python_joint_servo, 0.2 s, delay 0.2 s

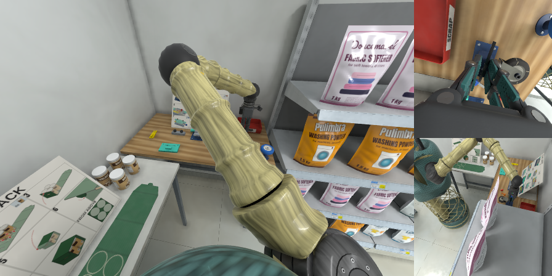R joints 118 -6 -64 98 63 -66 52, 645 -633 110, -1 0 -100, -74 67 0, 18. Torso joints 622. Base. Head -30 38. Camera 125 -44 603, 68 -40 -62, -51 -86 0
arm.servo_j([2.058, -0.110, -1.124, 1.717, 1.095, -1.156, 0.914])
arm.gripper.move(0.018)
torso.move(0.622)
base.move(0.000, 0.000, 0.000)
head.move(-0.532, 0.663)

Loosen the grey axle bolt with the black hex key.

arm.servo_j([2.061, -0.113, -1.124, 1.723, 1.093, -1.156, 0.912])
head.move(-0.531, 0.663)
